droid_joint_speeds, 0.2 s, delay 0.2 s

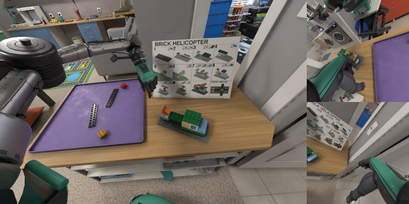R joints 77 79 -13 128 -89 107 -137, 390 -303 357, 0 0 -100, 100 -1 0, 96, tips 15 -12 123, 21 106 124, 4 106 125, -13 107 122, -28 104 102. L joints 113 40 -114 62 140 -92 -112, 549 241 100, -1 1 -100, 61 79 0, 28, tips 15 -17 125, 15 -77 126, 7 -43 74, -10 -40 66, -21 -39 60. Torso joints 167. Base. Camera 180 32 459, 63 30 -71, 36 -93 -8

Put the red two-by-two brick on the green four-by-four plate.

[0.00, 0.00, 0.00, 0.00, 0.00, 0.00, 0.00, 0.00, 0.000, 0.000, 0.000, 0.000, 0.000, 0.000, 0.000, 0.000, 0.000, 0.000, 0.000, 0.000, 0.000, 0.000, 0.000, -0.02, 0.24, 0.03, 0.02, -0.01, 0.29, 0.37, 0.71, 0.000, 0.000, 0.000, 0.000, 0.000, 0.000, 0.000, 0.000, 0.000, 0.000, 0.000, 0.000, 0.000, 0.000, 0.000, 0.000, 0.000, 0.000, 0.00]
